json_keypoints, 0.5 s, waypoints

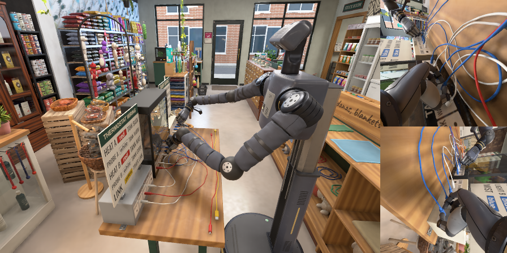R 634 -439 927, 65 4 -76, -6 100 0, 4, tips 19 33 107, 19 59 107, 7 45 62, -10 43 55, -22 42 51. L 631 -44 926, 65 5 -76, 3 100 8, 4, tips 19 -33 107, 18 -59 108, 7 -46 62, -10 -43 56, -22 -41 51. Base. Camera 389 901 1526, 10 -91 -41, -99 -11 0
{"right": {"points": [556.5, -444.0, 1018.5, 634.9, -450.9, 927.1, 633.5, -427.3, 927.2], "thumb": [19.3, 33.2, 106.7], "index": [19.2, 58.6, 107.4], "middle": [6.7, 45.2, 62.5], "ring": [-10.3, 43.4, 55.4], "little": [-21.8, 42.1, 50.8]}, "left": {"points": [553.9, -49.2, 1017.5, 631.7, -31.8, 927.1, 631.1, -55.5, 925.1], "thumb": [18.8, -33.5, 106.7], "index": [18.4, -58.7, 108.0], "middle": [6.7, -45.7, 62.4], "ring": [-10.0, -42.8, 56.2], "little": [-21.8, -41.5, 50.8]}, "base": [0.0, 0.0, 0.000]}

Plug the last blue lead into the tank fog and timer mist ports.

{"right": {"points": [549.0, -439.3, 1013.1, 628.7, -452.4, 923.4, 628.7, -425.4, 923.5], "thumb": [18.3, 31.5, 106.1], "index": [18.3, 61.6, 107.4], "middle": [6.3, 44.5, 70.8], "ring": [-10.2, 40.7, 62.2], "little": [-21.3, 39.4, 56.6]}, "left": {"points": [548.8, -50.1, 1012.2, 628.3, -28.3, 923.7, 628.0, -58.5, 921.2], "thumb": [19.5, -28.4, 106.9], "index": [18.3, -61.8, 107.8], "middle": [6.7, -44.9, 62.0], "ring": [-10.7, -42.5, 55.6], "little": [-21.8, -41.7, 50.6]}, "base": [-0.1, 0.0, 0.000]}
